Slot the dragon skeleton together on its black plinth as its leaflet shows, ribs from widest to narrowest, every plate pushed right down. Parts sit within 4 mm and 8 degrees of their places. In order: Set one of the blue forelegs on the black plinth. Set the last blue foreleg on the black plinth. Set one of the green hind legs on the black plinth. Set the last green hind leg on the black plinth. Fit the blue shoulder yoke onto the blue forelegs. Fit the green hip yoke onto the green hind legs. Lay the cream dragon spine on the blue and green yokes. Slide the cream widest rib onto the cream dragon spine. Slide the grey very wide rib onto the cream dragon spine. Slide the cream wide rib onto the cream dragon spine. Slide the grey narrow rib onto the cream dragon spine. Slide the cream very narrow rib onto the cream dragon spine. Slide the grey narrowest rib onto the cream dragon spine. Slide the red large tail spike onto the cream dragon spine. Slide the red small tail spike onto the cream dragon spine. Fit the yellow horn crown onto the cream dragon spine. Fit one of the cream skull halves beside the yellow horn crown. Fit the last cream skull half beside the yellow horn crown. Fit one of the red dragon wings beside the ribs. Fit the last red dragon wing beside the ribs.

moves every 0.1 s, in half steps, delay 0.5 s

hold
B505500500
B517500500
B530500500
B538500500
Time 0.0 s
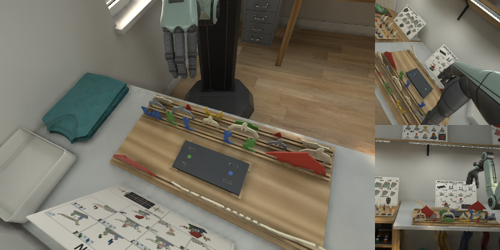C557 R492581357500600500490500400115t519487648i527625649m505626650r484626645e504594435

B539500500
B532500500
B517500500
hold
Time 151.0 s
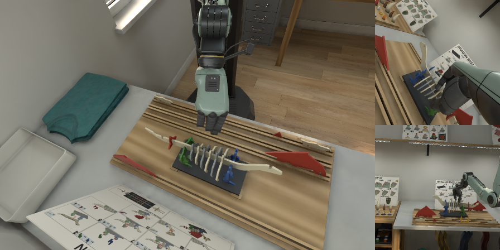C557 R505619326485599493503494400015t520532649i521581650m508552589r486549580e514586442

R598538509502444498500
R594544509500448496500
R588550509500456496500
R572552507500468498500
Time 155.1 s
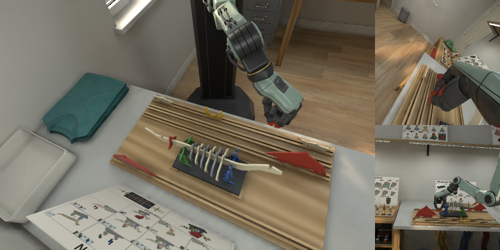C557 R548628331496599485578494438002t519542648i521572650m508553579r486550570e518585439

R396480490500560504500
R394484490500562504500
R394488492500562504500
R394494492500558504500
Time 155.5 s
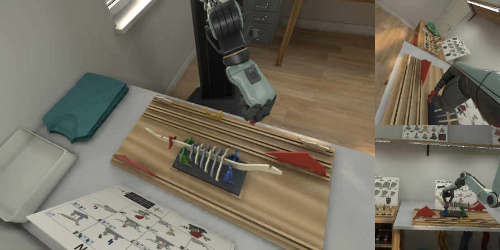C557 R528618330491599488552495415002t519542648i521572650m508553576r486551568e515586442

R394498492500554502500
R392504492500550502500
R394510492500542504500
R398516492500534504500
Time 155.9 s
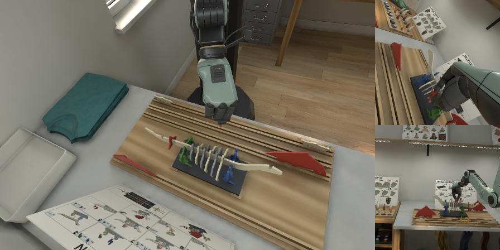C557 R504614329486599494508495400002t519542648i521572650m508554576r486551568e514586443

R406522493500526504500
R428528495500518504500
R450532496498512502500
R474530498
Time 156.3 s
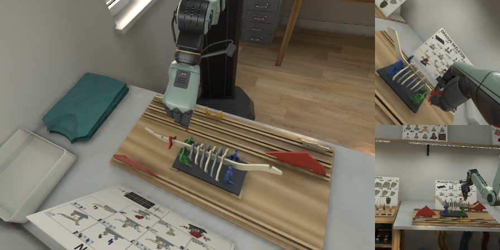C557 R481614327485599500469495405002t519542648i521572650m508554576r486551568e511585439

R492522499500502502500
R498512502
hold
hold
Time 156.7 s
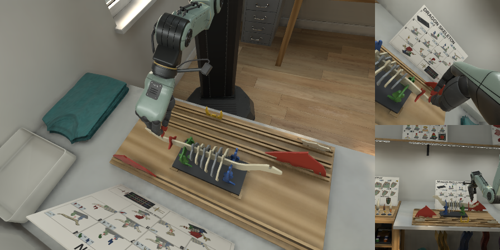C557 R463620326484599503453495412002t519542648i521572650m508554576r486551568e507584434

hold
R500502500500500498500
R498504500500502496500
R498506500500502494500
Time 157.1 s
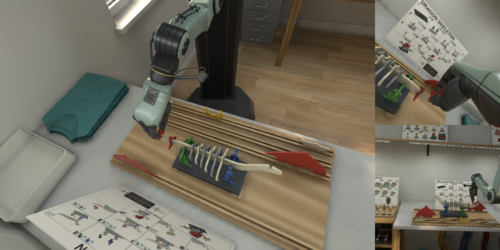C557 R461624326483599503451494413002t519542648i521572650m508554576r486551568e506584434

R498508500
R500510500
R500510500
R500510500
R500510500
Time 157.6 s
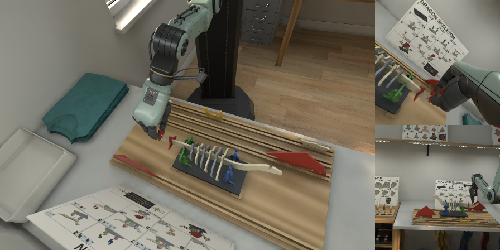C557 R461624326485599503451495413002t519542648i521572650m508554576r486551568e506584434

R500512500
R500512500
R500510500
R502508500
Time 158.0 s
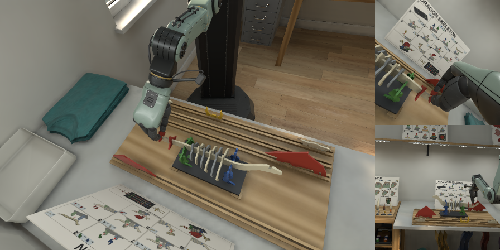C557 R461626326487599503451496413002t519542648i521572650m508554576r486551568e506583434

R502508502
hold
hold
hold
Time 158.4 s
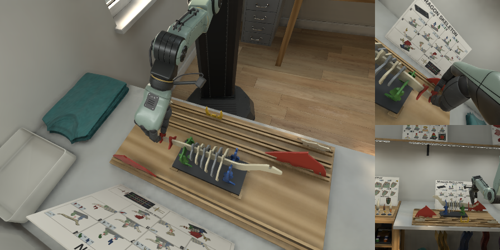C557 R461629326487599503451496413002t519542648i521572650m508554576r486551568e506584434

R500500498
R500504498
R500508500
R500508500
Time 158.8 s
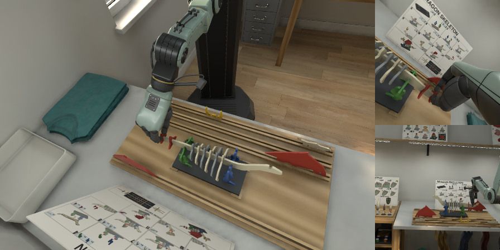C557 R461630326487599503451496413002t519542648i521572650m508554576r486551568e506584434

R500506500
hold
hold
hold
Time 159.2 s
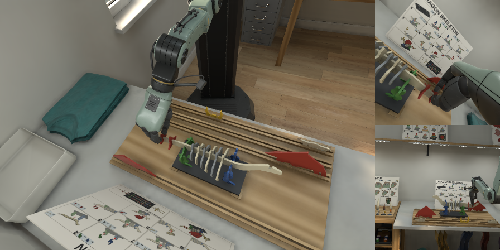C557 R461631326487599503451496413002t519542648i521572650m508554576r486551568e506584434

Rt500504499i500497499
R500498500t500499500i500499500
Ri500501500
Rt500499500
Ri500501500
Rt500499500i500501500
Rt500494500i499505500m500500501r500500501
Rt500493500i499506500m500500502r500498505
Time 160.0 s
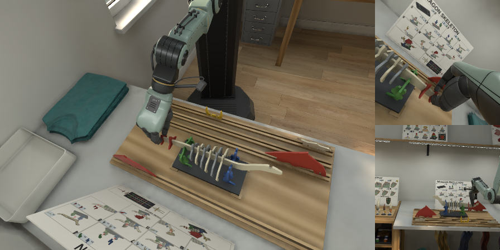C557 R461632326487599503451496413003t519541648i521573650m508554576r486551568e506584434

Rm500499508r500499506
Rm500499506r500499507
R500498500m500497506r500499507
R500490500t501499500m500498505
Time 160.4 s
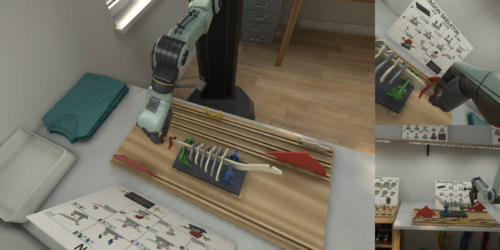C557 R461632326487599503451496413005t519540648i521574650m508554576r486551568e506584434

R500480500t501497500i500501500
R504466502t500494500i499505500r500500501
R511458509502496500500t500491500i499508500m500501502
R525464518502486500500t500490500i499510500
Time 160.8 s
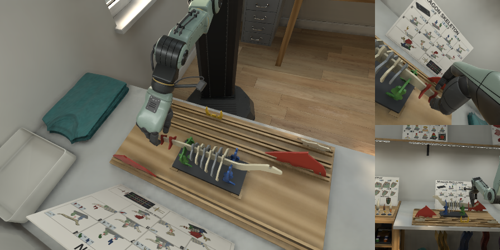C557 R461632326487599503451496413014t519533648i520580650m508552582r486549574e506584434

R538476529502476498500t500489500i500511500m500501502
R545486536502466498500t500489500i500511500m500501502
R547494536502456498500t500488500i500511500m500501501
R547502536502446496500t500488500i500511500m500501501
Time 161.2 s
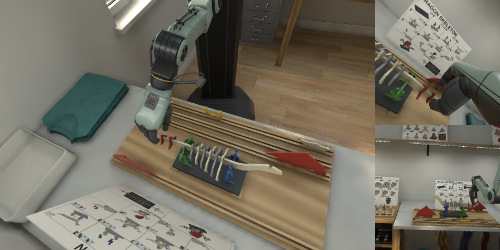C557 R461627326486599503451496413017t520530648i520582650m508550587r486548579e506584434

R547506536502442496500
R547508536502440496500
R547512536502440496500
R546514534502440496500
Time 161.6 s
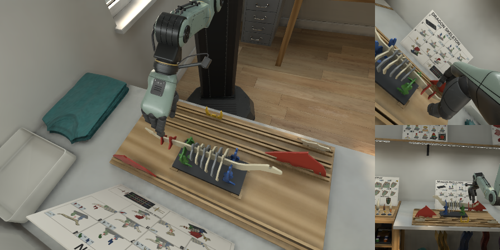C557 R469621332486599501466497406037t519518648i520595650m508551589r486548579e508585440

R548516534502440496500
R546516534502440496500
R544518533502442494500
R544522533504442494500
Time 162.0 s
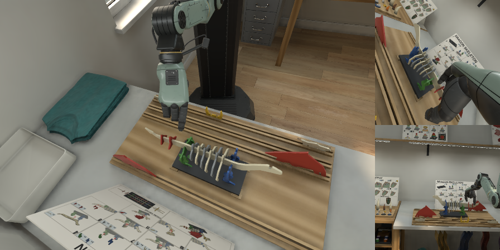C557 R479622340488599497509498400054t519506649i520606650m508552590r486548579e509587448

R544524531504442496500
R542528529502450496500
R540532529502460496500
R534538525502472498500
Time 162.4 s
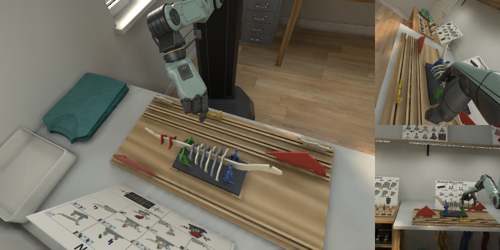C557 R490625347491599493552499415054t519506649i520606650m508552590r486548579e509587450

R525540518502482498500
R513534511
R504522502500498500500
R500510500
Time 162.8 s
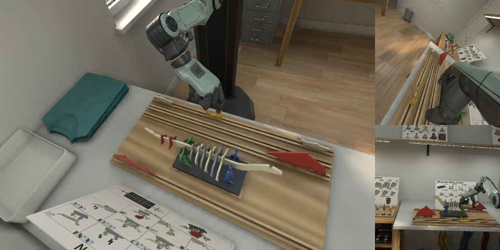C557 R500630354496600492582499443054t519506648i520606650m508552590r486548579e509587449

hold
hold
R500506500
R500514500
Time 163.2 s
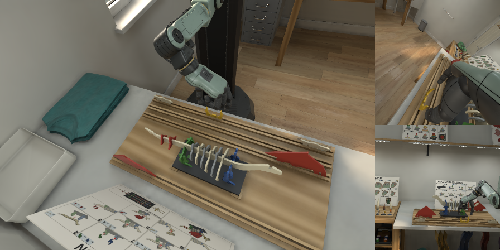C557 R505638358498600493590498456054t519506648i520606650m508552590r486548579e510587450

R498522500
R498526500
R500526500
R500524500t500504500i500498500
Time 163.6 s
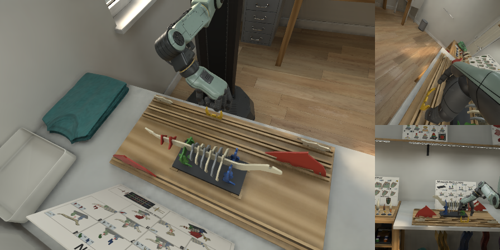C557 R505640358498600493590498456054t519506648i520606650m508552590r486548579e510587450

R500518500t500507500i500495500
R500510500
Rt500505500i500495500
Rt500505500i500495500
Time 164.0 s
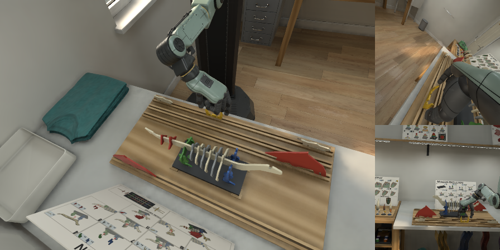C557 R505645358498600493590498456054t519506648i520606650m508552590r486548579e510587450

Ri500495500
Rt500501500i500498500
Rt501505500i501495500m500500498r500500499
Rt501509500i501491500m500499496r500500496
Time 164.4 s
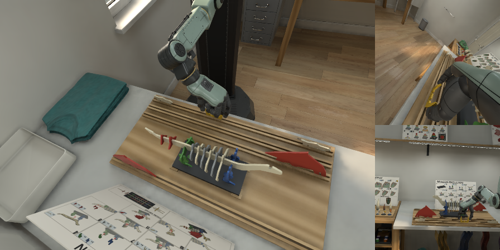C557 R505648358498600493590498456046t519512648i520602650m508552590r486548579e510587450

hold
Rt500510499i500491499m500500496r500500496
Ri500491499m500500496r500500497
Rm500500496r500500497
Rm500500496r500501497
R500492500
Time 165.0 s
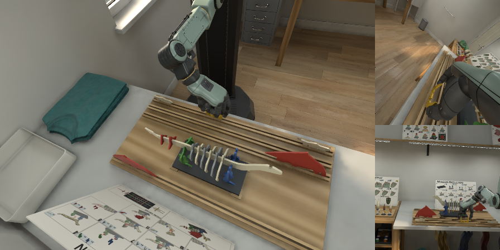C557 R505648358498600493590498456043t520514649i520599650m508552588r486548578e510587450

R500480500m500500496r500501497
R500464498500502500500
R502450494500504500500m500501497r500501497
R507434484500512500500
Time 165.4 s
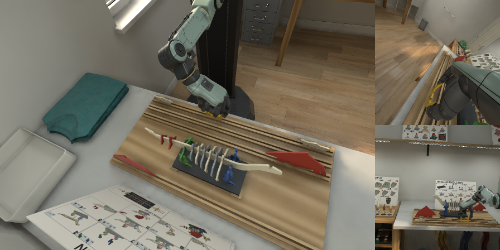C557 R505648358498600493590498456042t519514648i519599650m508552583r486548573e510587450

R512424471500522498500
R519422455502534498500m500501499r500501499
R524424444502544500500
R529432436500550500500
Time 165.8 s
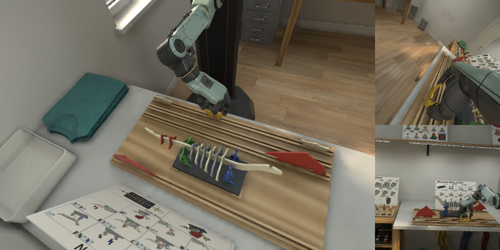C557 R505644358498600493590498456042t519514648i519599650m508552578r486550570e510587450

R531438430500554500500
R534442424500556500500
R534446422498558500500
R536450420498558500500
